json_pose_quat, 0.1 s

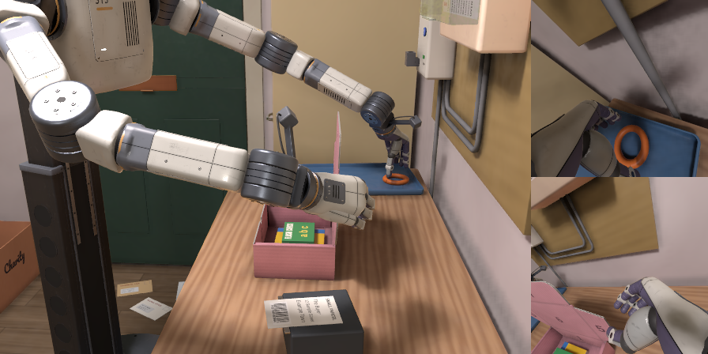R 684 -112 976, -31 76 -57, 93 36 -1, 30, tips 15 25 124, 21 69 125, 4 70 125, -13 70 121, -27 72 109. L 619 562 820, 0 3 -100, -21 -98 -3, 83, tips 15 2 124, 21 -95 127, 4 -96 125, -12 -96 121, -27 -94 107. Base. Camera 976 -938 1331, -44 83 -34, 89 46 -2
{"right": {"position": [0.684, -0.112, 0.976], "rotation": [0.386, -0.502, -0.730, -0.257], "gripper": 0.030, "thumb": [0.015, 0.025, 0.124], "index": [0.021, 0.069, 0.125], "middle": [0.004, 0.070, 0.125], "ring": [-0.013, 0.070, 0.121], "little": [-0.027, 0.072, 0.109]}, "left": {"position": [0.619, 0.562, 0.820], "rotation": [0.016, -0.995, 0.103, 0.001], "gripper": 0.083, "thumb": [0.015, 0.002, 0.124], "index": [0.021, -0.095, 0.127], "middle": [0.004, -0.096, 0.125], "ring": [-0.012, -0.096, 0.121], "little": [-0.027, -0.094, 0.107]}, "base": [0.000, 0.000, 0.000]}

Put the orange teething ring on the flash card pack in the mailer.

{"right": {"position": [0.685, -0.112, 0.976], "index": [0.021, 0.070, 0.125], "middle": [0.004, 0.069, 0.125], "ring": [-0.013, 0.071, 0.122]}, "left": {"position": [0.618, 0.564, 0.797], "gripper": 0.067, "thumb": [0.015, -0.008, 0.124], "index": [0.021, -0.091, 0.125], "middle": [0.004, -0.085, 0.125], "ring": [-0.012, -0.086, 0.121], "little": [-0.027, -0.087, 0.109]}}
